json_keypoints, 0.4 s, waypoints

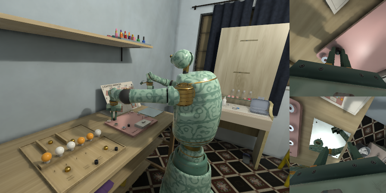R 460 -308 144, 0 -1 -100, 34 -94 1, 61. L 617 100 36, 0 1 -100, -92 -39 0, 17. Base. Camera 66 972 500, 31 -91 -26, -94 -34 5
{"right": {"points": [459.1, -306.8, 263.7, 445.9, -269.6, 143.4, 473.4, -345.8, 144.0]}, "left": {"points": [617.7, 98.9, 156.1, 600.6, 92.4, 36.1, 634.4, 106.6, 36.1]}, "base": [0.0, 0.0, 0.000]}

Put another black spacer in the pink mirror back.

{"left": {"points": [617.9, 99.6, 155.5, 596.2, 91.3, 35.5, 639.3, 109.4, 35.5]}}
